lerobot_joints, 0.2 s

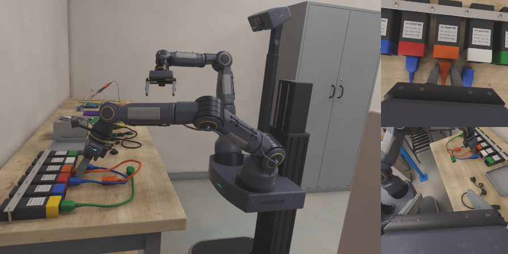R joints -1 3 -3 87 27 83 101, 422 -165 247, 14 72 -68, 97 -25 -7, 110. L joints 7 57 32 50 122 -60 24, 735 187 20, 46 1 -89, 1 -100 0, 25. Torso joints 385. Camera 633 1135 411, -26 -94 -23, -96 25 7
{"right_j1.pos": -1.4, "right_j2.pos": 3.3, "right_j3.pos": -3.3, "right_j4.pos": 87.1, "right_j5.pos": 27.2, "right_j6.pos": 82.7, "right_j7.pos": 101.0, "right_grip.pos": 100, "left_j1.pos": 7.0, "left_j2.pos": 57.5, "left_j3.pos": 32.5, "left_j4.pos": 50.2, "left_j5.pos": 122.3, "left_j6.pos": -60.0, "left_j7.pos": 24.4, "left_grip.pos": 23, "t1.pos": 385.3}

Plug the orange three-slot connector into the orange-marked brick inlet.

{"right_j1.pos": -1.4, "right_j2.pos": 3.6, "right_j3.pos": -3.3, "right_j4.pos": 86.9, "right_j5.pos": 27.2, "right_j6.pos": 82.7, "right_j7.pos": 101.0, "right_grip.pos": 100, "left_j1.pos": 6.1, "left_j2.pos": 60.1, "left_j3.pos": 32.6, "left_j4.pos": 45.3, "left_j5.pos": 122.1, "left_j6.pos": -60.1, "left_j7.pos": 22.2, "left_grip.pos": 0, "t1.pos": 385.3}
